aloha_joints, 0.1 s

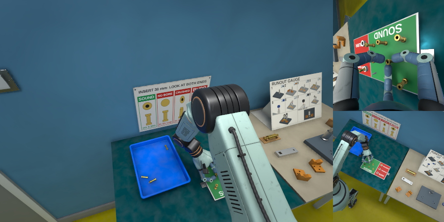R joints 3 46 100 -36 64 -23, 361 -159 33, -49 -51 -71, 49 51 -71, 19, tips 0 -17 132, 15 8 132, -15 8 132. Torso joints 271. Base. Camera 55 184 732, 74 -24 -63, -31 -95 0
[0.059, 0.804, 1.738, -0.630, 1.123, -0.393, 0.13, 0.000, -0.017, 0.132, 0.015, 0.008, 0.132, -0.015, 0.008, 0.132, 0.271, 0.000, 0.000, 0.000]

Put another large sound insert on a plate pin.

[0.060, 0.791, 1.740, -0.627, 1.131, -0.400, 0.13, 0.000, -0.017, 0.132, 0.016, 0.008, 0.133, -0.016, 0.008, 0.132, 0.271, 0.000, 0.000, 0.000]
